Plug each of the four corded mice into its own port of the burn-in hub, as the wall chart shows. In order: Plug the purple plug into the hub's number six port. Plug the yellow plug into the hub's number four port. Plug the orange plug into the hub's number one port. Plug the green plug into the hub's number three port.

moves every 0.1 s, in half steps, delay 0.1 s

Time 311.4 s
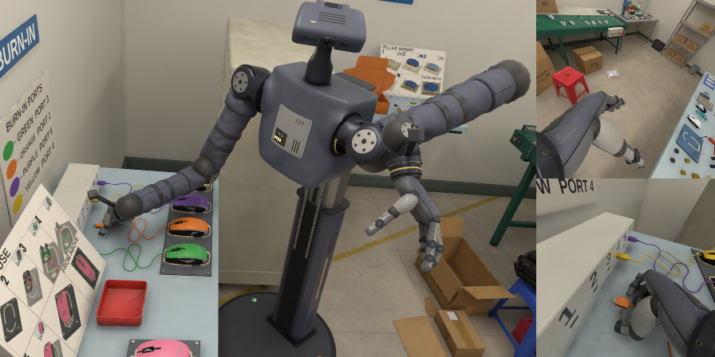C532 R402745544455589497493500600014t517526606i517568607m506543575r490540567l479539559e477704581 L578628412453566442413476543096t515512623i521394624m504394625r487393622l472396602e642570493

Rt500503501i500496501
Rt500504501
Ri500495500
Rt500503500i501495500
Ri501495500
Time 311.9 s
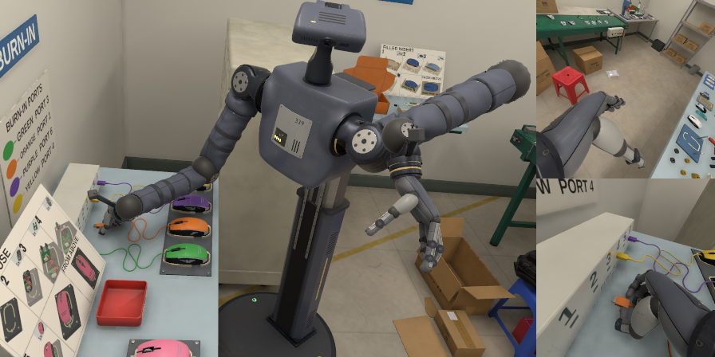C532 R402745544455589497493500600009t518530607i518564608m506543575r490540566l479539559e477704581 L578628412453566442413476543096t515512623i521394624m504394625r487393622l472396602e642570493

Rt500502500i501495500
Ri500497500
Rt500501499i500498499m500500499
Rt500504498i501496497m500500497r500500497l500500498
Rt500506497i501493496l501500497
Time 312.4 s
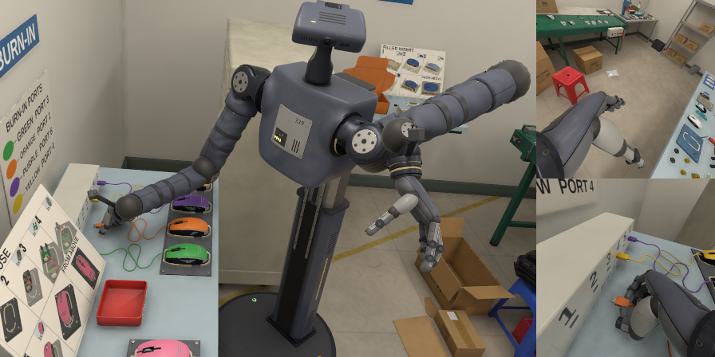C532 R402745544455589497493500600006t518531606i518560608m506543574r490540566l479539559e477704581 L578628412453566442413476543096t515512623i521394624m504394625r487393622l472396602e642570493

Rm500500497r500500497
Rt500506498i501492497m500500497r500500497l501501498
Rt500507497m500500497r500500497l500500498
Rm500500497r500500497l500500498
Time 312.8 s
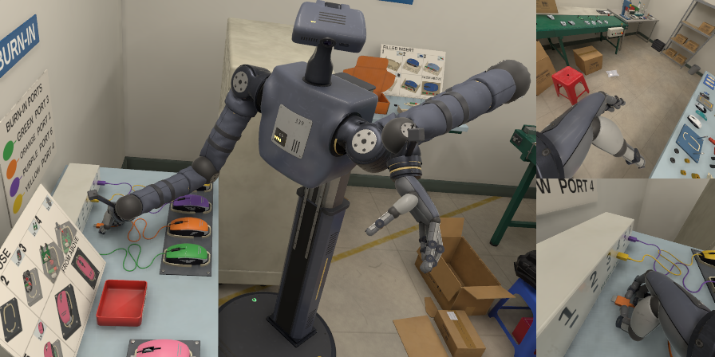C532 R402745544455589497493500600005t518532606i518560608m506544569r490540561l479540555e477704581 L578628412453566442413476543096t515512623i521394624m504394625r487393622l472396602e642570493

Rm500500497r500500497l500500498
Rt500509496i502490495m500500497l500501498
R502496499t501515492i503484491m500500497r500501498l500501498
R504486499t502518490i504482489
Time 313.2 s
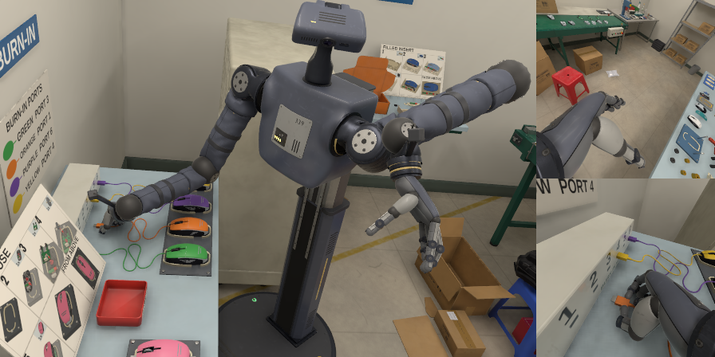C532 R403745544455589497493500600004t518532606i519560608m507544566r490540558l479541553e477704581 L578628412453566442413476543096t515512623i521394624m504394625r487393622l472396602e642570493

R508472497i503482489m500501498r500501499l500501498
R511462492t501513493i502486492m500501498r500501498
R516460471t500508496i502490495m500501498
R516466448i501491495m500501498r499501499e491490462
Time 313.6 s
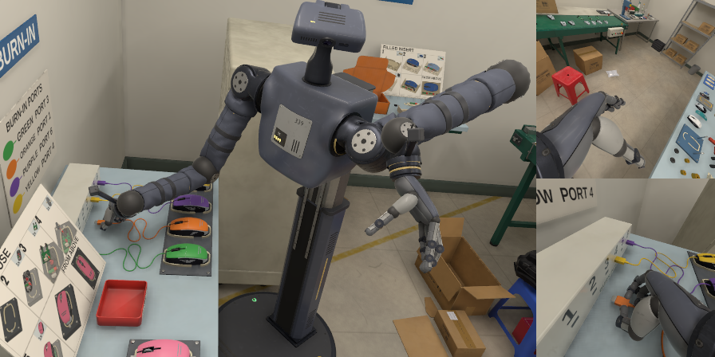C532 R404739543455589497493500600005t519532607i519560608m507545563r490541557l478542551e478704579 L578628412453566441413476543096t515512623i521394624m504394625r487393622l472396602e642570493

R509482438r499501499e487488452
R499496446r499502499
R491502462
R484502479t500507496m500500501r500501500
